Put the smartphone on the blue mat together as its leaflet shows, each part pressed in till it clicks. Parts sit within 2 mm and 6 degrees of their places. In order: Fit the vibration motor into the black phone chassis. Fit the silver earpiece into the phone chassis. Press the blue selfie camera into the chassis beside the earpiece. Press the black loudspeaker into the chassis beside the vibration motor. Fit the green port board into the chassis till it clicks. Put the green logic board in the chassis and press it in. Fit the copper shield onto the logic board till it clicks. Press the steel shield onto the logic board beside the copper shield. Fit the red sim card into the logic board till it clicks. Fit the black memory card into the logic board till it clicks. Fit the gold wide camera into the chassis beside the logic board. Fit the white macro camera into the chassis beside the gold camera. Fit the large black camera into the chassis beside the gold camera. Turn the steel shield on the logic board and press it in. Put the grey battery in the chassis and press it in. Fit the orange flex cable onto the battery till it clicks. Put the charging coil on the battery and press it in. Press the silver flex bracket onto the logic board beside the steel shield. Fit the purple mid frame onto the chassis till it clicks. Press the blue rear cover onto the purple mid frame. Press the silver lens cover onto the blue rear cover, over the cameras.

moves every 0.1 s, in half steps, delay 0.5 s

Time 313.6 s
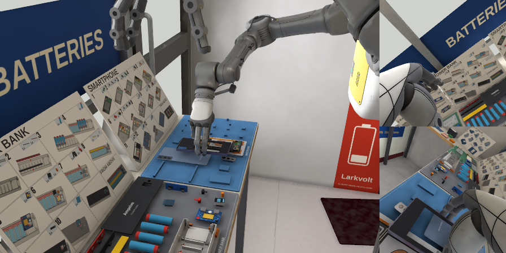C525 R512640511501600499473500404078t511504634i526597635m507597636r489546560e568567600 L490530385500600500596500473104t509510633i525388635m506387635r489387631e569533334

hold
hold
R502498501
hold
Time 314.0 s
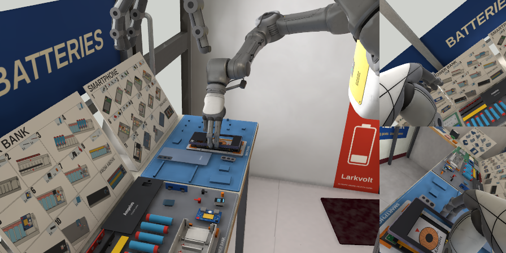C525 R521641521501600499473500404078t511504634i526597635m507597636r489546560e578566610 L490530385500600500596500473104t509510633i525388635m506387635r489387631e569533334

R502500501
R500502500500502500500
R500504500
R502506501
R503506502
R504506500
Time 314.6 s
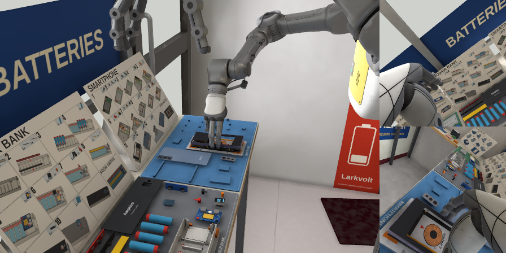C525 R522642523502600500473500404078t511504634i526597635m507597636r489546560e580566612 L490530385500600500596500473104t509510633i525388635m506387635r489387631e569533334

R504504500
R502502501
R502500501
Rt501507500i499497500m500497499
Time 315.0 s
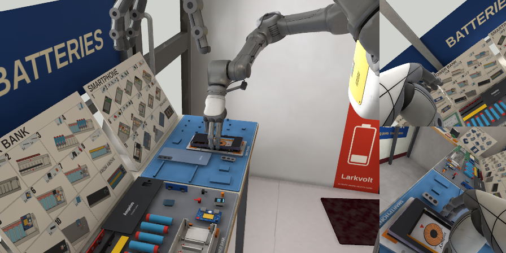C525 R522643522502600500472500404078t511504634i526597635m507597636r489546560e580566611 L490530385500600500596500473104t509510633i525388635m506387635r489387631e569533334

Rt500502500i500499500m500499500
Rt500499500i500501500m500501500
hold
Rt500499500i500501500m500501500
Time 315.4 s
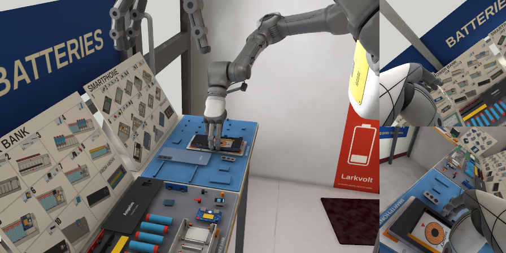C525 R522644522502600500472500404078t511504634i526597635m507597636r489546560e580567611 L490530385500600500596500473104t509510633i525388635m506387635r489387631e569533334

Ri500501500m500501500
Rt500498500i500503500m500502500
Ri500502500m500502500
Ri500503500m500503500r500499502
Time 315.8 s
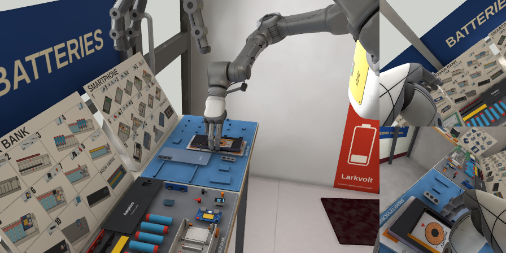C525 R522644522502600500472500404080t511502634i526598635m507598635r489546560e580567611 L490530385500600500596500473104t509510633i525388635m506387635r489387631e569533334

Rr500499506
Rr500497507
R503496502r500498507
R503494502r500499505
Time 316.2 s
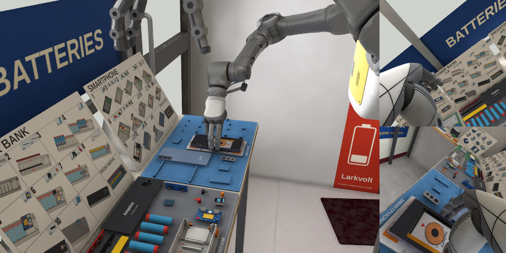C525 R522644522502600500472500404083t510501634i526600635m507600635r489546560e580567611 L490530385500600500596500473104t509510633i525388635m506387635r489387631e569533334

R502490501
R502488501r500500502
R502488501
R503488499
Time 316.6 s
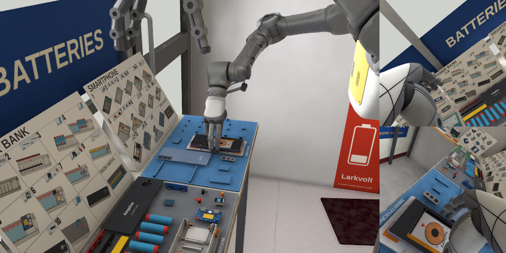C525 R522644522502600500472500404086t510500634i526602635m507602635r489544567e580567611 L490530385500600500596500473104t509510633i525388635m506387635r489387631e569533334

hold
R503494502
hold
R502498501
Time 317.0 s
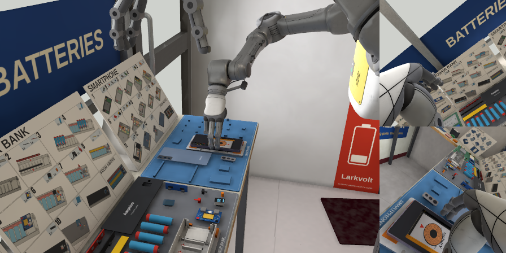C525 R522642522502600500472500404086t510500634i526602635m507602635r489543571e580566611 L490530385500600500596500473104t509510633i525388635m506387635r489387631e569533334

hold
hold
R503498502t500501500i500497500m500498500
R503496502t501504500i500494500m500495500
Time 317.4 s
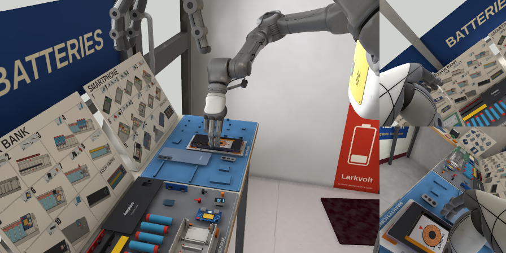C525 R522641522502600500472500404086t510500634i526602635m507602635r489543571e580565612 L490530385500600500596500473104t509510633i525388635m506387635r489387631e569533334

R504496500499500502500t501508500i500491500m500492500
Rt502510500i500490500m500490500
Rt502511500i500494500m500489500
R503500502t501504500i500494500m500495500
Rt501503500i500496500m500496500
R502500501i500498500
R502500501t500506500i500498500m500496499r500500498
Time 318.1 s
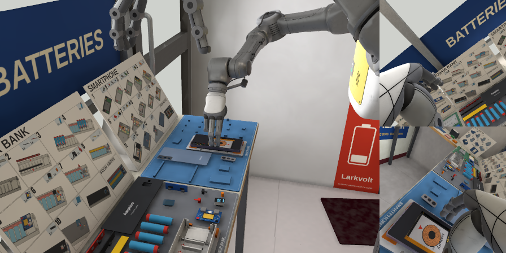C525 R522641522502600499472500404077t511504634i526597635m507598635r489543571e580565612 L490530385500600500596500473104t509510633i525388635m506387635r489387631e569533334

Rt500501500i500499500m500499500r500500501
R503500502t500502500i500498500m500498500r500500501
R503502502t500499500i500499500m500501500
R503506499i500500501
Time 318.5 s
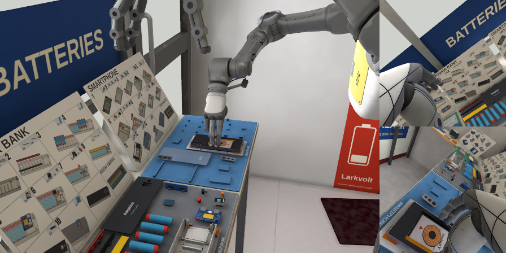C525 R522641523501600499472500404059t512512634i526588635m507588636r489543571e580565612 L490530385500600500596500473104t509510633i525388635m506387635r489387631e569533334

R503510499i500501500
R502514501
R503518502t500501500
R503524502
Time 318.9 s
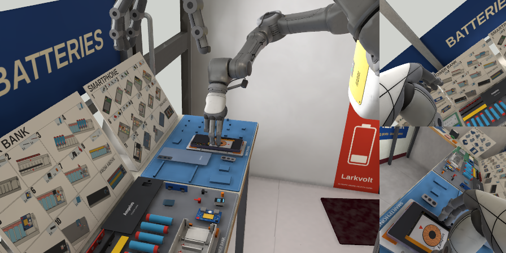C525 R522641523501600499472500404055t513515634i526587635m507586635r489543571e580566612 L490530385500600500596500473104t509510633i525388635m506387635r489387631e569533334

R502528504m500501501
hold
Rt500503501
Rt501504501m499502502
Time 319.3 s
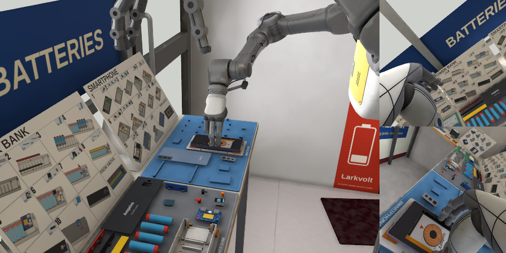C525 R522642522501600499472500404056t513514634i526586635m507586635r489543572e580567611 L490530385500600500596500473104t509510633i525388635m506387635r489387631e569533334

Ri500502501m499503502
Rt500502501i500505501m499506502
R504522505t500501500i500506500m499507501
R504518505i500507500m500508501
